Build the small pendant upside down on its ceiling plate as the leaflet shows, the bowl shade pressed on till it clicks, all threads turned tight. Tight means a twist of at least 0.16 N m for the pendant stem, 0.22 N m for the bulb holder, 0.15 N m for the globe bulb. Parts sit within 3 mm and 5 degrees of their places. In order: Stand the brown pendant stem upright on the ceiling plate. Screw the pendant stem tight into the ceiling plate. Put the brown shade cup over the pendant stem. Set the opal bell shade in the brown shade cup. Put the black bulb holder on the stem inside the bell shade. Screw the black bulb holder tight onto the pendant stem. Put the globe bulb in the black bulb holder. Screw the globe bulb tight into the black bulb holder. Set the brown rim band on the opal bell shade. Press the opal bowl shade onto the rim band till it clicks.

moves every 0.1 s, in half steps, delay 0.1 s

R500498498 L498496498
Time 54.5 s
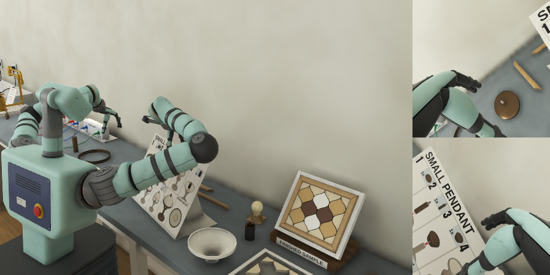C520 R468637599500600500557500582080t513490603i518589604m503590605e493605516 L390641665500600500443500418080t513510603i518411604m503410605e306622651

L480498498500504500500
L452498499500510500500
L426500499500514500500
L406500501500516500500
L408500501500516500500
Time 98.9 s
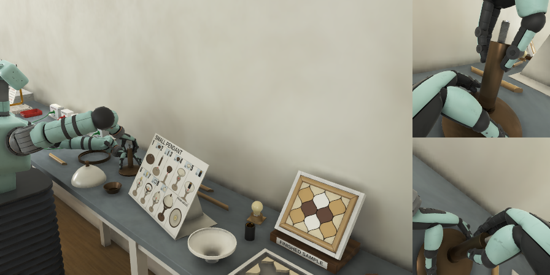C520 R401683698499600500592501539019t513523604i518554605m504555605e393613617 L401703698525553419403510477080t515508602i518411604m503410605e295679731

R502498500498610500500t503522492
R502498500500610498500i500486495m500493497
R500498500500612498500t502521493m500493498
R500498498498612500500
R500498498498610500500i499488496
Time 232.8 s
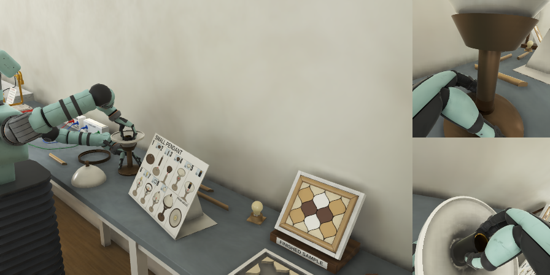C520 R401665699500600501598500482031t513517604i518561605m503561605e389594632 L400703699524564427403509476080t513511603i518411604m504410605e295666721

R500498500500604500500t503524493i499484496
R500498498500602500500t503524493m500492498
R500496498500602500500
R500498498500602500500t503523494
R498498498500602500500t503520494i499486496m501493498
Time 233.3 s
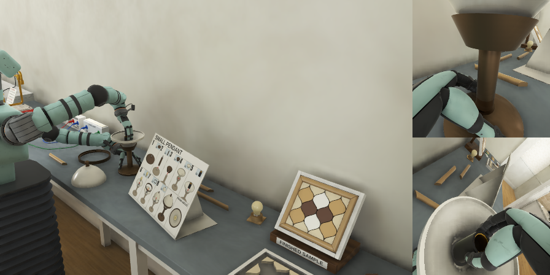C520 R401665699501600500537500407030t513518604i518560605m503561605e380599650 L400703699524564427403509476080t513511603i518411604m504410605e295666721

R498496498500602500500t502517496i499488497m501494498
R500498498500602500500t501515497i499490498m501495499 Lt491476503
R500498498500594500500t500513497i499491498m500496499
R498496498500556500500t500512497 Lm497522501
R498498500500518500500t501511498i499491498
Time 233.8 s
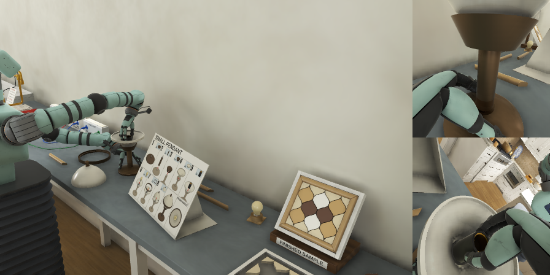C520 R401665699500600499448500414031t513518604i518561605m503561605e376610658 L400703699524564427403509476080t513511603i518411604m504410605e295666721

hold
Rt501514497i499489497m501495498
Rt500512498i499491498m500496499 Lm497523501
R498498498500496500500t500504500i500497500m500499500
R498498498500492500500t500499500i500501500m500501500
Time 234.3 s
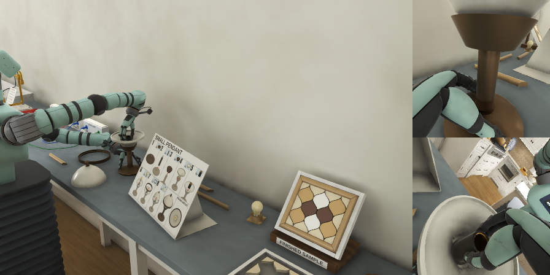C520 R401665699500600499445500416031t514518604i518561605m503562605e376611659 L400703699524564427403509476080t513511603i518411604m503410605e295666721

R500498500500484500500t500499500i500502500m500502500
R500498500500470500500t499498500i500502500m500502500
R500498500500438500500t499498500i500502500m500503500
R500498498500408500500t499497500i500503500m500503500e510466483 Lm497524500
R500498500500396500500
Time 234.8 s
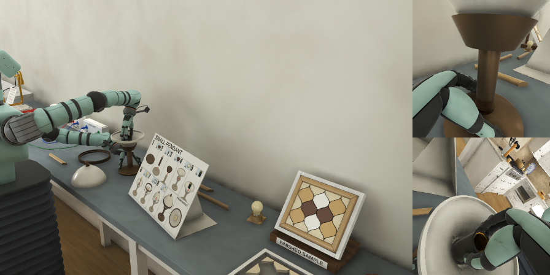C520 R401665699500600499480499402037t513515605i518564606m503565605e376608658 L400703699524564427403509476080t513511603i518411604m503410605e295666721

R500498500500394500500i500501500
R500498500500392500500
R500498500500394500500
R498498500500394502500i499500500
R498498500500394502500e534482434
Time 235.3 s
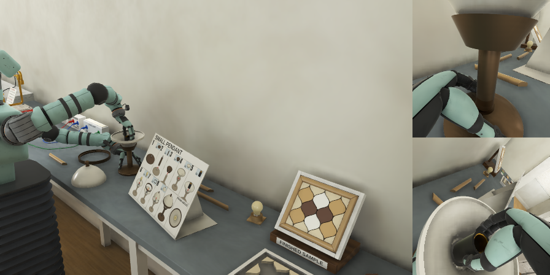C520 R401665699501600500574499433040t513513605i518566606m503566605e382596647 L400703699524564427403509476080t513511603i518411604m503410605e295666721

R498498500500394500500
R500500500500396500500 Lm497525500
R498498500500396502500
R498500498498394502500
R500500498500394500500
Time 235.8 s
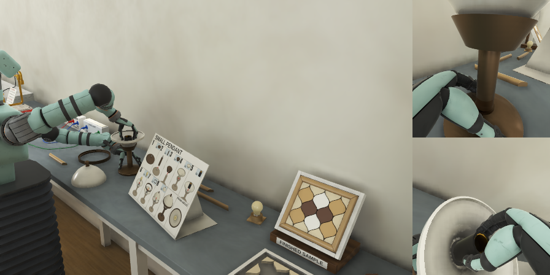C520 R400665699500600500596500530041t513513605i517566605m503566605e390593627 L400703699524564427403509476080t513511603i518411604m503410605e295666721

R500500498500394502500 Lt492476503
R502500498498394502500
R502500498500402502500
R502498500502440502500
hold
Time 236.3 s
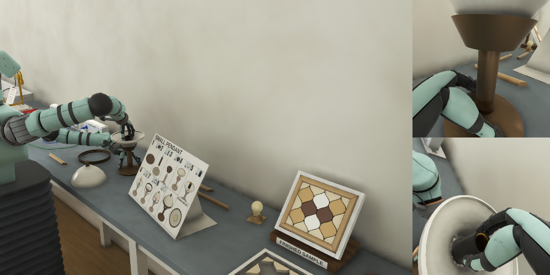C520 R400665699502600499530500595041t513513605i517566605m503566605e395597607 L400703699524564427403509476080t513511603i518411604m503410605e295666721

hold
R502500502
Lt491480502
Rt500503500i500497500m500497500 Lt490481502
Rt500505500i500495500m500495500 Lt490482502
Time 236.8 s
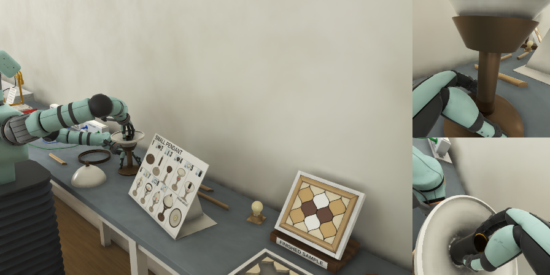C520 R400665699501600500527500596040t513513605i517566605m503566605e395598607 L400702699524564427403509476080t514507604i518411604m503411605e295665721

Ri500495500m500495500 Lt490483501
Rt500501500i500499500m501500500 Lt490484501
R498498502500502500500t500510498i500494499m501498499 Lt489485501
R498498502500506500500t501523494i500486497m500494498 Lt489485501m498523500
R498498500500510500500t503533487i500479493m500489496 Lt489486501
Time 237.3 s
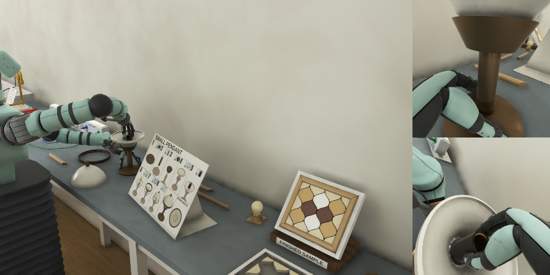C520 R400665699501600500529500596033t513516605i517562605m504562605e395598607 L400702699524564427403509476080t514507604i518411604m503411605e295665721

R500498500500526500500t503531489i499481494m500491497 Lt489487501
R500498502500548500500t503529490i499480494m500490497 Lm498522500
R500498502500574500500t502526492i499482495 Lt488488501
R500498502500592500500t502523493i499485496m500492498 Lt488489501
R500498504500602500500t502520495i499487497m501493499
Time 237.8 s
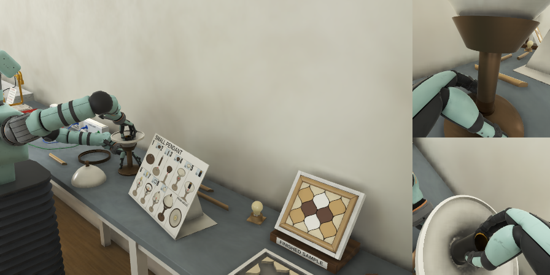C520 R400665699500600500569500573030t513518604i518560605m503561605e395596611 L400702699524564427403509476080t514507604i518411604m503411605e295665721

R500498502500604500500t501518495i499489497m501494499 Lt488490501m498521501
R502498502500604498500t501515497i500491498m501495499
R502498500498604498500t501512497i500493498m500496499 Lt488491500
R500498500500604500500t502512498i499494499m500497499 Lt488492500
R500498500500604500500 Lm497520501
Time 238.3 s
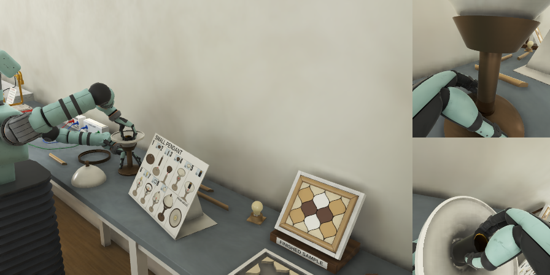C520 R401665699500600500598500481031t512517604i518560605m504561605e388593633 L400702699524564427403509476080t513508604i518411604m503412606e295665721

R500498498498602500500t503516497i499492499m500496499 Lt487492500
R500498498500602500500t503519496i500489498m500494499 Lt487492500m497519501
R500500498500602500500 Lt487493500m497518500
R500500498500602500500t502517496i499490497
R500498498500602500500t502514497i499491498m500495499 Lm497517500
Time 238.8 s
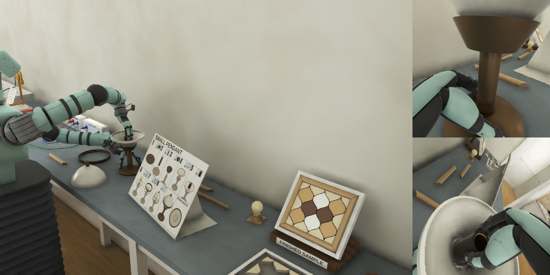C520 R401665699500600500537500407030t513518605i518561606m504561605e380598651 L400702699525564427404509475080t513509604i518411604m503412606e295665721

R500498498500602500500t502512497i499492498 Lt487494499
R498500498500602500500m500496499
R498498498500594498500t502511498i499492499 Lm497516500
R498498498500556500500t502514497i499491498m500495498 Lm497515501
Rt502517496i499488497m500494498 Lt486494499
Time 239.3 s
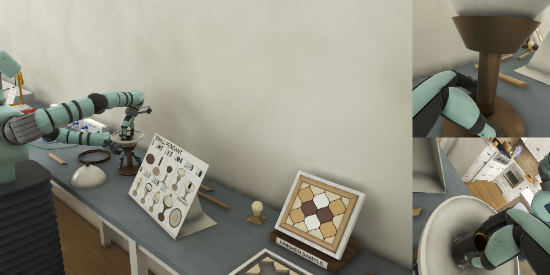C520 R401665699500600499448500415031t513518604i518561606m503562606e376610658 L401702699525564427404509475080t513510603i518411604m503413605e295666721

R498498500500502500500 Lm498514501
Rt501517496 Lt486494499
Rt501518496m501494498 Lt486494499m498513501
Lt485494499
Rt500513497i500490498m500495499
R498498498500496498500t500504499i500497499m500498499 Lt485495499m498512501
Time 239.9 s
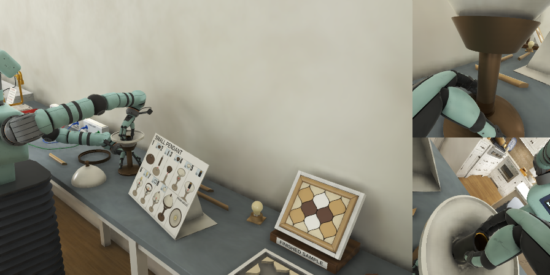C520 R401665699500600500445500416030t514518605i517562605m504562605e376611659 L401702699525564427404509475080t512509603i518411604m503413605e295665721

R498498498500492498500t500499500i500501500m499500500
R498498500500484500500t500499500m500501500 Lm497511501
R498498500500472500500t500498500i500502500m500502500 Lt486495499
R500498498500440500500t499498500i500502500m500503500 Lt486496499m497510501
R500498498500408500500t499496500i500503500m500504500e510468483
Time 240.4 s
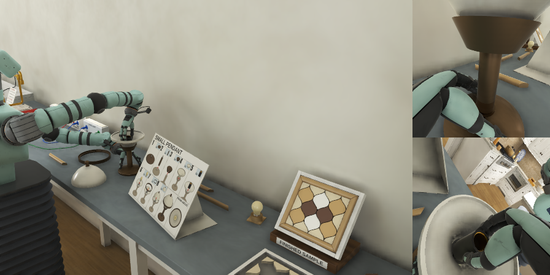C520 R401665699501600500462500407035t514516605i518564605m503564605e376609659 L400702699525564427404509475080t512509604i518411604m503412605e295665721

R498498500500396500500t500497500 Lt486496498m497510501
R500498500500394500500t499498500i500501500m500501500 Lt486497498m497509501
R500498500500394500500
R498498502500394500500 Lm497509501
R498498502498394500500
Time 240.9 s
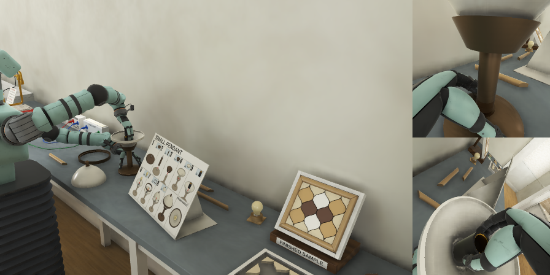C520 R401665699501600500559500419041t513513605i518567605m503567605e380598650 L400702699525564427404509475080t512509603i518411604m503412605e295665721

R498498500498394500500e532480436 Lt487498498m497508501
R498498498500394502500 Lt488498498
R498500498500394502500 Lt489499498
R498500500500394502500 Lt491499498m497507501
R498498500500396502500 Lt493500498
